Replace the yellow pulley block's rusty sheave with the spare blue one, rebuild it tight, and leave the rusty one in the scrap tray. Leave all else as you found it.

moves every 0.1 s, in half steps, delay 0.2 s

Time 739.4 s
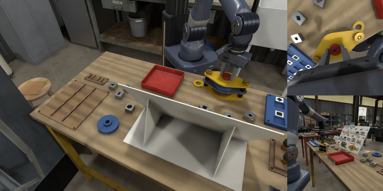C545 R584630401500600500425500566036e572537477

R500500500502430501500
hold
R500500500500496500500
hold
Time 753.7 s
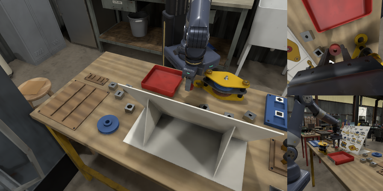C545 R542640396500600500559500581037e560541468

R499532502500514500500
R502520501
R502510501
hold
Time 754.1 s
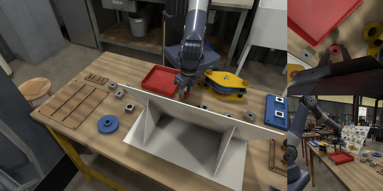C545 R539651396500600500582500558037e557544463

hold
R499500502500500500514
R499500502500500500511
hold
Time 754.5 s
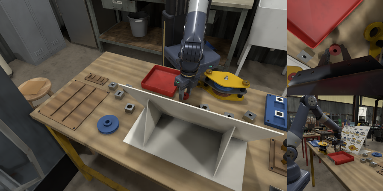C545 R540652396500600500582500558037e557544462

R502500501
R502488501500504500500
R502468501500510500500
R510448499500536500500
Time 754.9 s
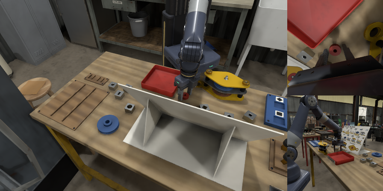C545 R540653396500600500582500557048e557544462

R524434499500574500500
R543430497498600499500
R557436497498608499500
R565444495500612500500
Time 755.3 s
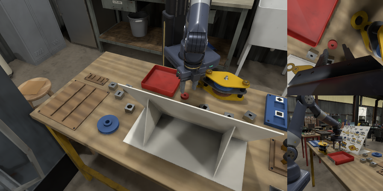C545 R543641395500600500597500523048e559541466

R570452495500612500500
R573456495498610499500
R577460495499610497500
R578462494499610497500
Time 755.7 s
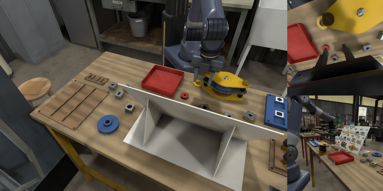C545 R558629394499600500583501444048e565539472

R578466494498610499500
R580468495498610499500
R583470494499612497500
R581472493499612497500
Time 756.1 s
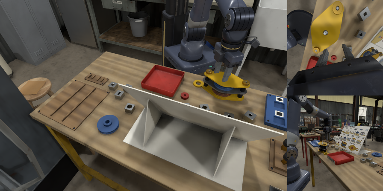C545 R575621393499600500516500401048e570538474

R584478493498612499500
R578492494498606499500
R563514496499596497500
R540530497499570497500
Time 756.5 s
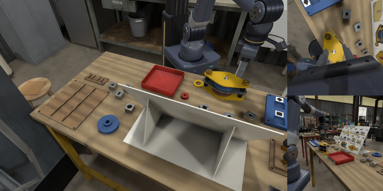C545 R593616391499600500438499422048e575539472

R517534499500534500500
R502526501500510500500
hold
R499500502
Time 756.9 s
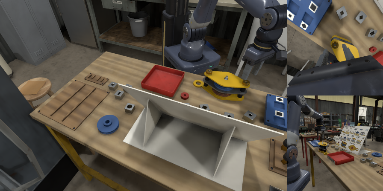C545 R600622390499600500412500453048e578540469

hold
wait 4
R499520502500500500490
R500538500
R500540500
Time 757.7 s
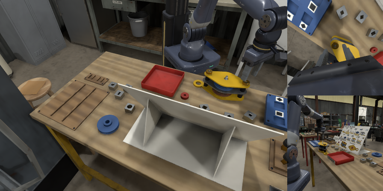C545 R600623390500600500412500453048e578540469

R497530501
R499516502
R500504500
hold
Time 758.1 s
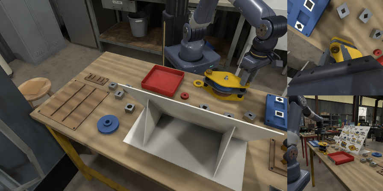C545 R600631390500600500412500453038e579542467

hold
R499498502500500500462
hold
hold
hold
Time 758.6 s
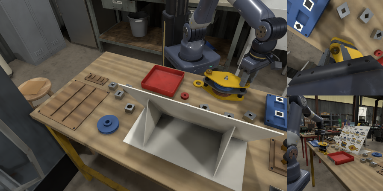C545 R600631390500600500411500453033e579542466

R497498501500472500500
R497498501500424500500
R497498501500392500500
R497498501500382500500
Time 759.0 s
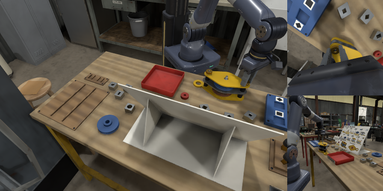C545 R600631390500600500416500446026e579542466

R497498501500378500500
R498498499501380503500
R498498499501380503500
R498498499500380500500
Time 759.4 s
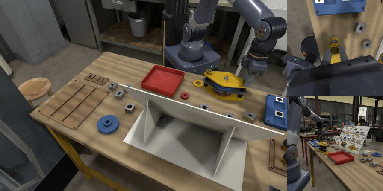C545 R600631390500600500484500401026e579542467

R498498499500382500500
R498498499502380501500
R500498500501380503500
R500498500499378502500
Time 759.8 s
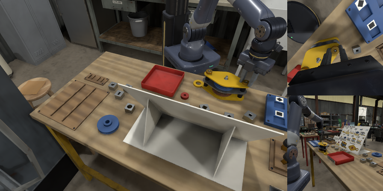C545 R600631390500600500575500434026e579542467

R500498500501380503500
R500498500501380503500
R500498500499380502500
R500498500499378502500
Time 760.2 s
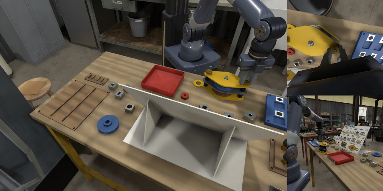C545 R600631390500600500600500507026e579542467

R500498500499378502500
R500498500499382502500
R500498500499378502500
R500498500499378502500
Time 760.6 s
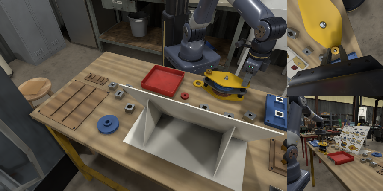C545 R600631390501600500557499582026e579542466

R500498500499380502500
R500498500499380502500
R499498502499380502500
R499498502499380502500
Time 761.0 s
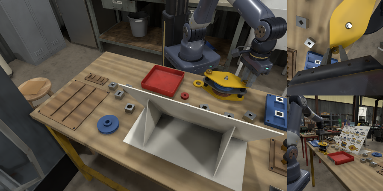C545 R600631390500600501471500596026e579542466

R499498502499380502500
R499498502499380502500
R499498502499408502500
R499498502499454502500
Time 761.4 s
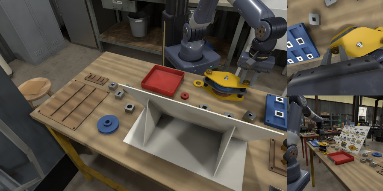C545 R600631390500600500407500536026e579542466

hold
hold
R499498502500550500514
R499498502500600500510
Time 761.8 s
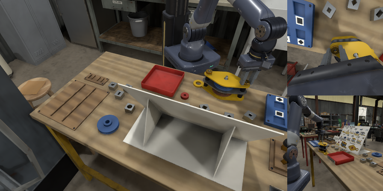C545 R600631390500600500400500494026e579542467

R499498502500620500500
R497500501500622500500
R498500499500622500500
R500500500498622499500
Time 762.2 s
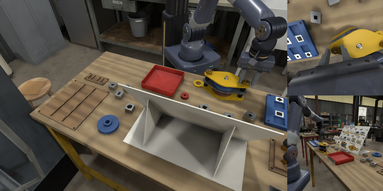C545 R600631390500600500413500550036e579542467

R499498502498622499500
R499498502500622500500
R499500502500620500500
R499500502498618499500
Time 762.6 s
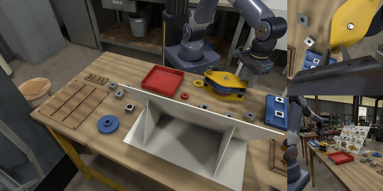C545 R600631390500600500487500599036e579541467

R499498502499620497500
R499498502499620497500
R500500500500620500500
R499500502500620500500
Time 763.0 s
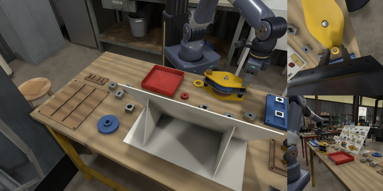C545 R600631390500600500577500564036e579541467

R499500502499620497500
R497498501499622497500
R497498501498620499500
R500498500500620500500
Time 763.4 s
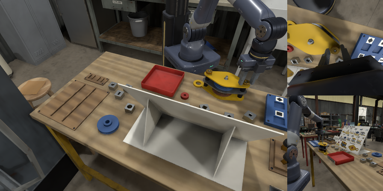C545 R600631390500600500600500491036e579542467

R502498501498622499500
R499500502498622499500
R499498502499620497500
R499498502499620497500
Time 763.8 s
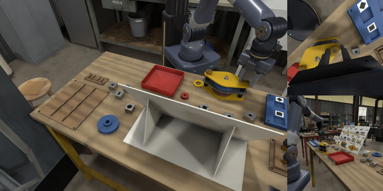C545 R600631390500600500555500416036e579542466

R499500502500620500500
R499500502500620500500
R500498500498620499500
R498498499498612499500
